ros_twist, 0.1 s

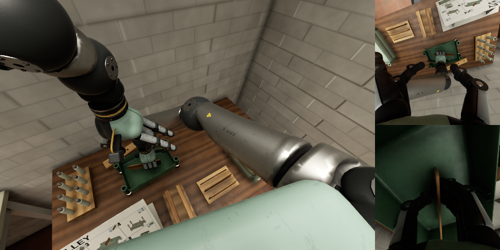R 492 77 63, -9 0 -100, -100 3 9, 1, tips 0 -11 145, 23 8 147, 0 8 147, -23 8 147. L 350 61 485, 0 0 -100, 12 99 0, 52, tips 0 36 145, 23 -103 129, 0 -34 146, -23 -101 131. Base. Camera 127 -20 830, 59 -17 -79, -28 -96 0

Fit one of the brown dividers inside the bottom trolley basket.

right_twist: {linear: {x: 0.000, y: 0.000, z: 0.000}, angular: {x: 0.00, y: 0.00, z: 0.00}}
right_gripper: {position: 0.002}
right_thumb: {thumb_x: 0.000, thumb_y: 0.000, thumb_z: 0.000}
right_index: {index_x: 0.000, index_y: 0.000, index_z: 0.000}
right_middle: {middle_x: 0.000, middle_y: 0.000, middle_z: 0.000}
right_ring: {ring_x: 0.000, ring_y: 0.000, ring_z: 0.000}
left_twist: {linear: {x: 0.000, y: 0.000, z: 0.000}, angular: {x: 0.00, y: 0.00, z: 0.00}}
left_gripper: {position: 0.052}
left_thumb: {thumb_x: 0.000, thumb_y: 0.000, thumb_z: 0.000}
left_index: {index_x: 0.000, index_y: 0.000, index_z: 0.000}
left_middle: {middle_x: 0.000, middle_y: 0.000, middle_z: 0.000}
left_ring: {ring_x: 0.000, ring_y: 0.000, ring_z: 0.000}
cmd_vel: {linear: {x: 0.000, y: 0.000}, angular: {z: 0.00}}
